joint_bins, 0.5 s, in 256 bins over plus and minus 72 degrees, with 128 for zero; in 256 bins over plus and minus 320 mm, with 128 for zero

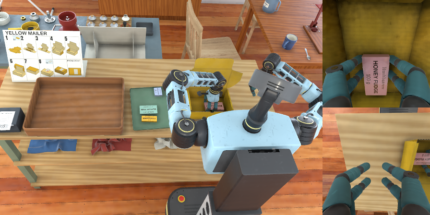R joints 65 53 -59 107 -103 105 139, 463 -242 168, 0 -3 -100, 0 100 -3, 24, tips 19 -20 131, 19 20 131, -19 20 131, -19 -20 131. L joints 89 7 -114 76 -86 66 68, 476 -7 27, 0 0 -100, 100 0 0, 48, tips 19 31 130, 19 -33 131, -19 -33 131, -19 32 131. Torso joints 698. Base. Camera -476 421 1275, 60 -9 -79, -7 -100 7

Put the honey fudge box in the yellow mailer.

128 128 128 128 128 128 128 55 128 128 128 128 128 128 128 128 128 128 128 128 127 128 128 127 128 127 128 134 128 139 130 128 113 132 128 113 132 128 143 132 128 128 128 128
